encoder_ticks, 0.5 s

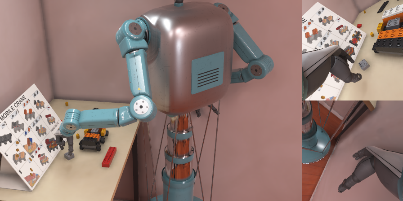R joints -50 14 -4 122 -2 -52 -10, 93 -275 -12, -28 -30 -91, 87 33 -38, 96, tips 15 -12 123, 21 106 124, 4 106 125. L joints -40 9 53 105 -116 55 134, 132 526 59, 0 -1 -100, -98 -18 0, 28, tips 15 -17 124, 15 -76 125, 6 -43 74. Torso joints 437. Base. Camera -1194 1030 982, 72 -52 -45, -59 -81 -1
1475,2211,1998,3439,2020,1457,1934,96,15,-12,123,21,106,124,4,106,125,1597,2152,2654,3237,733,2678,3569,28,15,-17,124,15,-76,125,6,-43,74,437,0,0,2048

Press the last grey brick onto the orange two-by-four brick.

1474,2211,1998,3443,2021,1455,1934,96,15,-12,123,21,106,124,4,106,125,1590,2181,2546,3196,709,2567,3605,28,15,-16,125,16,-76,125,6,-43,74,435,0,0,2048
